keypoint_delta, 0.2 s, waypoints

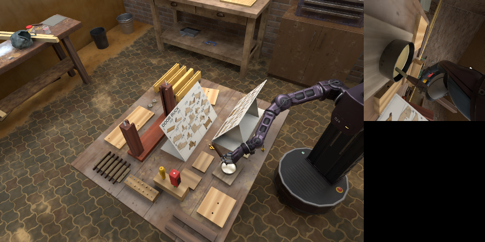R 144 1133 662, -87 41 28, -34 -8 -94, 8, tips 10 30 103, 21 50 104, 1 52 104, -8 34 48, -16 30 49. Base. Camera 1232, -6 77 64, 100 8 0

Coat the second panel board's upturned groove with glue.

R490500479497500492503501507t504530483i496484493m503485492r500500500l501501500 B500500500
